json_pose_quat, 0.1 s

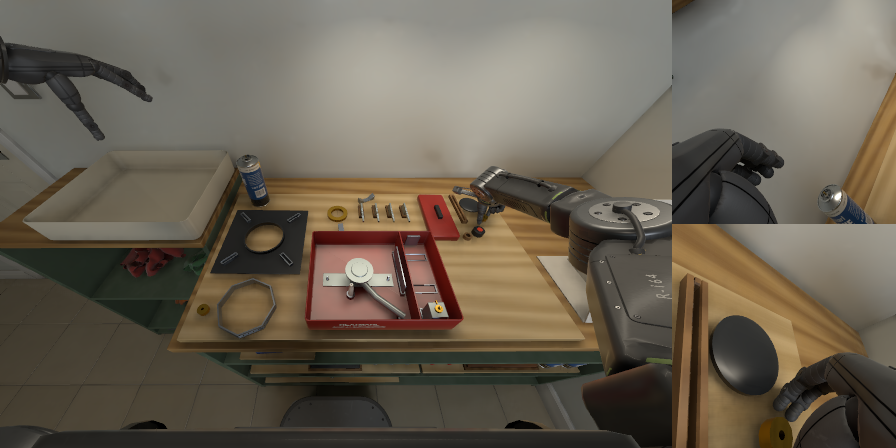R 642 -483 32, -16 -16 -97, 71 -70 0, 40, tips 13 13 105, 20 65 105, 5 66 105, -8 34 55, -18 33 50. L 522 361 407, 26 -16 -95, -81 50 -31, 81, tips 13 10 103, 18 -89 104, 3 -90 105, -11 -90 102, -24 -88 86. Base. Head 0 48. Camera 133 0 564, 67 0 -74, 0 -100 0
{"right": {"position": [0.642, -0.483, 0.032], "rotation": [0.046, 0.917, 0.382, -0.104], "gripper": 0.040, "thumb": [0.013, 0.013, 0.105], "index": [0.020, 0.065, 0.105], "middle": [0.005, 0.066, 0.105], "ring": [-0.008, 0.034, 0.055], "little": [-0.018, 0.033, 0.050]}, "left": {"position": [0.522, 0.361, 0.407], "rotation": [0.074, -0.479, 0.864, -0.136], "gripper": 0.081, "thumb": [0.013, 0.010, 0.103], "index": [0.018, -0.089, 0.104], "middle": [0.003, -0.090, 0.105], "ring": [-0.011, -0.090, 0.102], "little": [-0.024, -0.088, 0.086]}, "base": [0.000, 0.000, 0.000], "head": [-0.001, 0.836]}

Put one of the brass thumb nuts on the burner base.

{"right": {"position": [0.642, -0.483, 0.033], "gripper": 0.031, "thumb": [0.013, 0.019, 0.105], "index": [0.020, 0.060, 0.105], "middle": [0.005, 0.061, 0.105], "little": [-0.018, 0.032, 0.050]}}
